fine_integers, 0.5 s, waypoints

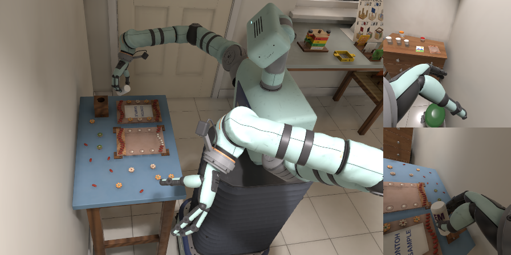R 502 -361 150, -17 19 -97, 76 65 -1, 25, tips 13 21 104, 17 60 105, 4 57 106. L 425 411 479, 83 -2 -55, 16 -95 28, 81, tips 13 10 103, 18 -89 104, 3 -89 105. Base. Camera 512 722 1023, -22 -67 -71, -98 17 13
50194,-36057,15047,-12142,-26363,-1499,2491,1338,2059,10447,1728,5950,10456,408,5671,10584,42519,41078,47881,25925,4077,13891,8060,1268,1027,10333,1784,-8900,10427,340,-8949,10525,0,0,0

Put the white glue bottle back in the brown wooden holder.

52752,-36745,16136,-14653,-22915,-3527,993,1238,3159,10147,1728,5650,10356,408,4871,10284,42490,41087,47885,25923,4076,13896,8060,1267,1024,10334,1784,-8896,10429,340,-8945,10527,0,1,0
